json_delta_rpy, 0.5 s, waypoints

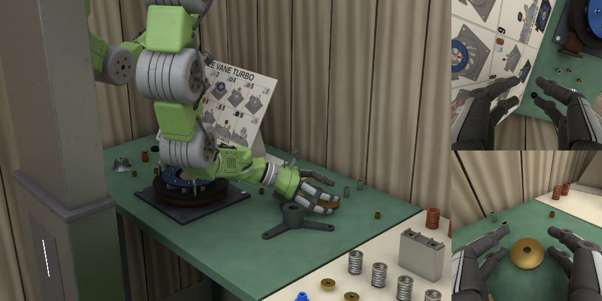R 493 -213 27, 71 -58 -39, -63 -77 0, 66, tips 18 -40 147, 18 41 147, -18 43 147, -18 -41 147. L 426 286 186, 0 0 -100, -96 -27 0, 25, tips 19 21 147, 18 -20 147, -18 -21 147, -18 21 147. Base. Camera -580 -1170 773, 56 72 -40, 78 -62 -3

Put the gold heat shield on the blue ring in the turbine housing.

{"right": {"position": {"x": -1.0, "y": -0.6, "z": -1.5}, "rotation": {"roll": 0.1, "pitch": 0.2, "yaw": -0.1}, "grip": 0.32, "thumb": {"thumb_x": 0.0, "thumb_y": 13.8, "thumb_z": -1.4}, "index": {"index_x": 0.0, "index_y": -15.2, "index_z": -1.9}, "middle": {"middle_x": 0.0, "middle_y": -14.1, "middle_z": -1.7}, "ring": {"ring_x": 0.0, "ring_y": 14.3, "ring_z": -1.7}}, "left": {"position": {"x": 0.3, "y": 0.0, "z": 0.0}, "index": {"index_x": 0.0, "index_y": -0.1, "index_z": 0.0}, "middle": {"middle_x": 0.0, "middle_y": -0.1, "middle_z": 0.0}, "ring": {"ring_x": 0.0, "ring_y": 0.1, "ring_z": -0.1}}, "base": {"forward": -0.1, "left": 0.0, "turn_left": 0.0}}
